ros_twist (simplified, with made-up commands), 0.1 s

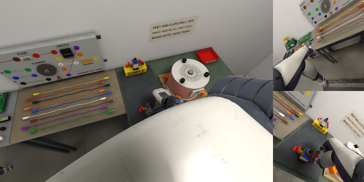R 294 -290 878, 5 -1 -100, 95 -31 6, 6, tips 16 32 124, 16 61 125, 7 45 63, -10 43 56, -22 42 51. L 319 380 932, 0 0 -100, -100 0 0, 96, tips 15 12 123, 21 -106 124, 4 -106 125, -13 -107 122, -28 -104 102. Base. Head -34 60. Camera 105 -37 1526, 41 -28 -87, -56 -83 0

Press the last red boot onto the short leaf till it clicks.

right_twist: {linear: {x: 0.003, y: -0.002, z: -0.020}, angular: {x: 0.04, y: -0.02, z: -0.01}}
right_gripper: {position: 0.000}
right_thumb: {thumb_x: 0.000, thumb_y: 0.000, thumb_z: 0.000}
right_index: {index_x: 0.000, index_y: 0.000, index_z: 0.000}
right_middle: {middle_x: 0.000, middle_y: 0.000, middle_z: 0.000}
right_ring: {ring_x: 0.000, ring_y: 0.000, ring_z: 0.000}
right_little: {little_x: 0.000, little_y: 0.000, little_z: 0.000}
left_twist: {linear: {x: 0.000, y: 0.000, z: 0.000}, angular: {x: 0.00, y: 0.00, z: 0.00}}
left_gripper: {position: 0.096}
left_thumb: {thumb_x: 0.000, thumb_y: 0.000, thumb_z: 0.000}
left_index: {index_x: 0.000, index_y: 0.000, index_z: 0.000}
left_middle: {middle_x: 0.000, middle_y: 0.000, middle_z: 0.000}
left_ring: {ring_x: 0.000, ring_y: 0.000, ring_z: 0.000}
left_little: {little_x: 0.000, little_y: 0.000, little_z: 0.000}
cmd_vel: {linear: {x: 0.000, y: 0.000}, angular: {z: 0.00}}
head: {pan: 0.00, tilt: 0.00}
